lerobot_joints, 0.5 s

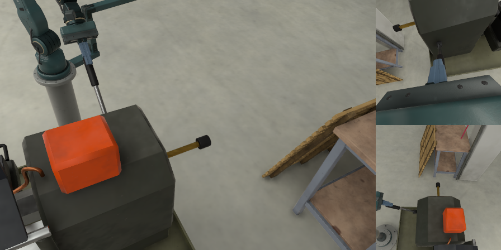R joints -15 -20 134 27 24 16, 341 -33 1161, 67 -25 -70, -37 -93 -1, 0. Camera 1121 -510 1808, -40 55 -73, 76 65 7
{"j1.pos": -14.6, "j2.pos": -19.8, "j3.pos": 134.2, "j4.pos": 26.8, "j5.pos": 23.5, "j6.pos": 16.3, "grip.pos": 0}

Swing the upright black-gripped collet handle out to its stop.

{"j1.pos": -18.9, "j2.pos": -20.3, "j3.pos": 137.0, "j4.pos": 30.5, "j5.pos": 22.8, "j6.pos": 17.9, "grip.pos": 0}
